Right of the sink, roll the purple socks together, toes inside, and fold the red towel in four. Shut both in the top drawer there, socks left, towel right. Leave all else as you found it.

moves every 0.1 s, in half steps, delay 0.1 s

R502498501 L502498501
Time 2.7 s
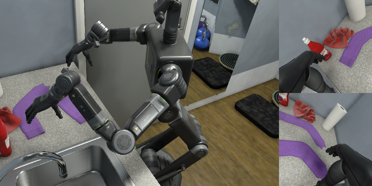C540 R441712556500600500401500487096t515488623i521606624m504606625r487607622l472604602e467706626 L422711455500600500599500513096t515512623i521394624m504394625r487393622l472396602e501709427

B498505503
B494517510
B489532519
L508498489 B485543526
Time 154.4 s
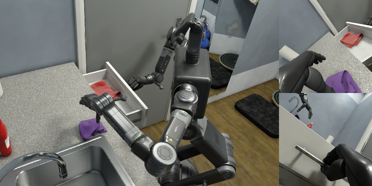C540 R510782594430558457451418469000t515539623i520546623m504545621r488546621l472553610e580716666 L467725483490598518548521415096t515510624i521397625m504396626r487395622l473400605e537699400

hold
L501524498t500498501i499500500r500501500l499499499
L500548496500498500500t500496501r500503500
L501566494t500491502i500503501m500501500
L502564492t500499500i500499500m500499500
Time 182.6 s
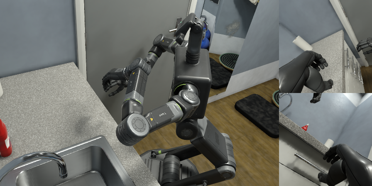C540 R478772575426550455458413474040t515519624i521574625m504574625r487574621l473577609e559729659 L489712514485598509585518450040t515481624i521426625m504425625r487426622l472423609e511684420

hold
hold
L500498500
hold
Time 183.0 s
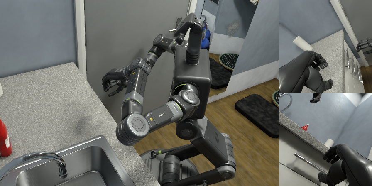C540 R478772575426549455458413474040t515519624i521574625m504574625r487574621l473577609e558729659 L489712514485598509585518450040t515481624i521426625m504425625r487426622l472423609e511684420

hold
L500498500
hold
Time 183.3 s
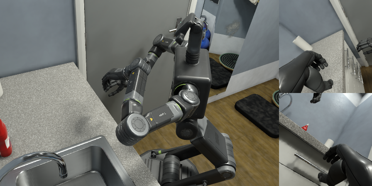C540 R478772575426549455458413474040t515519624i521574625m504574625r487574621l473577609e558729659 L489712514485598509585518450040t515481624i521426625m504425625r487426622l472423609e511684420

hold
hold
hold
hold
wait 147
done
